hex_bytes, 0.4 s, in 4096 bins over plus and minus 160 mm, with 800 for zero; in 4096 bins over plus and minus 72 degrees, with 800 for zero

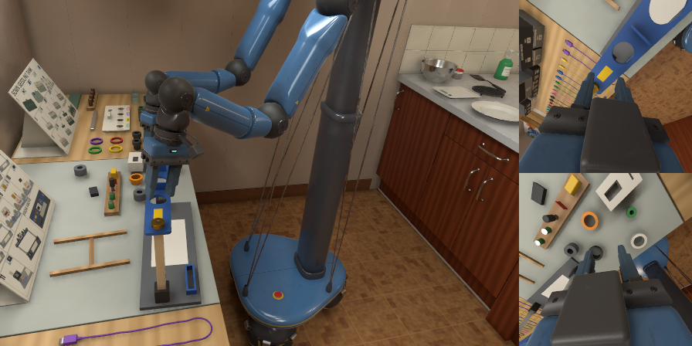R -319 657 1233, -12 99 0, 34 4 94, 44. L -184 519 748, -16 97 -18, 77 24 59, 40. Base. Camera 813, 4 52 85, 100 -8 0

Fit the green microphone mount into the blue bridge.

91698B9B583F83363986F80080080080080080092E800800800
